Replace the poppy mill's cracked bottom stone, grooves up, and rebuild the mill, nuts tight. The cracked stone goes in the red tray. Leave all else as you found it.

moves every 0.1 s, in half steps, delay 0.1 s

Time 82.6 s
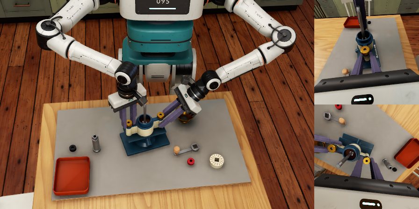C548 R486781472500600500420500439026e420702505 L515791482429566475467500594022e627716522

R500492498500478500500
hold
hold
R500496498500500500511
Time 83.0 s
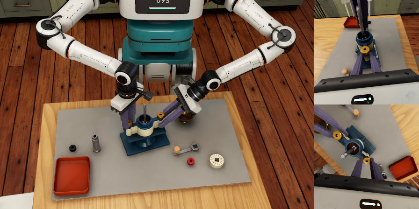C548 R486781472500600500441500419026e420701505 L515791482429566475467500594022e627716522

R500498498500504500500
R500500498500540500500
R500500498500582500500
R500500500500600500500
R500500500500602500500
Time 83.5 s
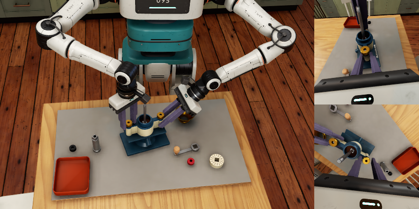C548 R486781471500600500419500441037e420702505 L515791482429566475467500594022e627716522

R502500500500600500500
R500500500500600500500
R500500502500602500500e498494500
R500500502500602500500
